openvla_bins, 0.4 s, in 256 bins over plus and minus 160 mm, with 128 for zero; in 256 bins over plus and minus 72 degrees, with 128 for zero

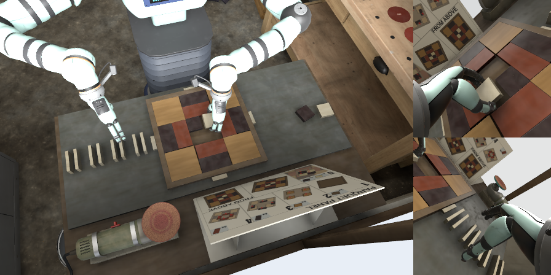R -277 -36 812, -3 41 91, 45 82 -35, 81, tips 13 -10 103, 20 90 104, 6 89 106. L 15 -60 917, -24 20 95, -23 -96 14, 45, tips 12 -11 104, 20 -68 106, 5 -68 105. Base. Camera 861, 3 -41 -91

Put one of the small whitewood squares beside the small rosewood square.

128 128 128 128 128 128 255 128 128 128 128 128 128 128 128 128 124 132 134 132 139 123 142 128 138 129 128 123 128 128 122 129 128 128 128
